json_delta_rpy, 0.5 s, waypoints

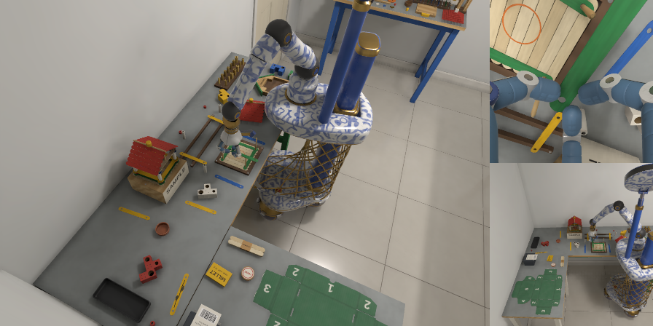R 330 383 112, 0 1 -100, 24 97 1, 17, tips 0 -19 133, 13 8 132, -13 8 131. Base. Camera 140 1222 1183, 9 -59 -80, -98 -19 3

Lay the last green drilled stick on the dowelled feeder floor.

{"arm": {"position": {"x": 44.9, "y": -24.6, "z": -7.6}, "rotation": {"roll": 0.0, "pitch": -0.1, "yaw": 0.0}, "grip": 0.02, "thumb": {"thumb_x": 0.0, "thumb_y": 2.3, "thumb_z": -1.7}, "index": {"index_x": -1.4, "index_y": -1.9, "index_z": -1.5}, "middle": {"middle_x": 1.3, "middle_y": -1.3, "middle_z": -1.1}}}
